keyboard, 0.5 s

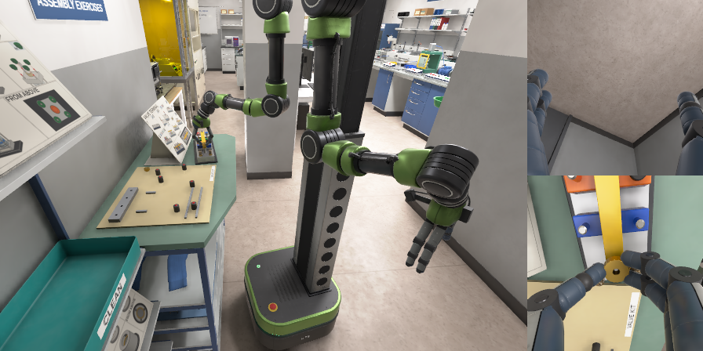R -310 550 1277, 2 100 0, 97 -1 26, 14, tips 0 -17 144, 12 14 146, -12 14 146. L 399 440 429, 6 100 -4, 81 -2 59, 126, tips 0 75 145, 12 -74 147, -12 -74 147. Base. Camera 649, 1 51 86, 100 -2 0

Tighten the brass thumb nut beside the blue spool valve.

R> a1 r1 e14 x14 thumb 0 0 1
